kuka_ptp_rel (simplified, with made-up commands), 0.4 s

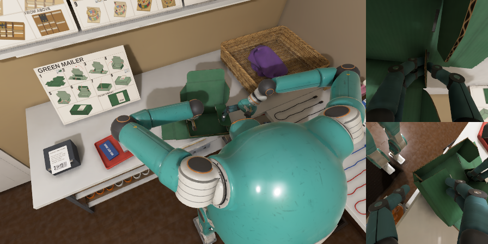R joints 61 70 -70 129 82 -48 20, 325 -103 82, 0 53 -85, 66 64 40, 73, tips 0 -44 146, 12 44 147, -12 48 146. L joints 74 45 -82 114 43 -75 -6, 455 76 40, 43 -6 -90, 15 99 0, 0, tips 0 6 144, 12 -9 146, -12 -8 145. Torso joints 478. Base. Camera -119 346 936, 52 -22 -83, -37 -93 2

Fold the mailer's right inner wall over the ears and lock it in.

R: PTP_REL {A1 -5.27, A2 2.63, A3 0.10, A4 0.56, A5 3.50, A6 9.12, A7 2.96}
R: GRIP(70.8)
R: SET_middle({middle_x 0.0, middle_y -3.5, middle_z 0.6})
L: PTP_REL {A1 -0.36, A2 -0.25, A3 -0.21, A4 -0.45, A5 -0.01, A6 0.33, A7 -0.12}
SET_torso({t1 1.6})
